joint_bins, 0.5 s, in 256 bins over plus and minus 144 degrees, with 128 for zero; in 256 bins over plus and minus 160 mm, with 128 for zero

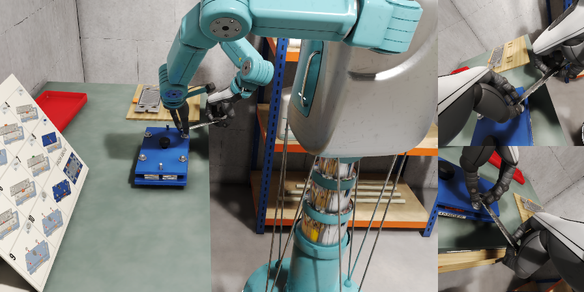R joints 67 18 -108 119 34 -114 146, 334 -98 62, 0 0 -100, 76 -65 0, 0, tips 17 40 106, 20 50 107, 7 45 63. L joints 102 4 -142 82 8 14 110, 433 -41 84, -24 -10 -97, -37 93 -1, 12, tips 16 -35 123, 24 -62 124, 7 -63 125. Torso joints 375. Base. Camera 399 1045 635, -5 -87 -49, -100 3 5

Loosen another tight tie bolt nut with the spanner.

128 128 128 128 128 128 128 0 128 128 128 128 128 128 128 128 128 128 129 129 128 126 128 129 0 128 131 130 128 127 129 128 127 129 128 128 128 128
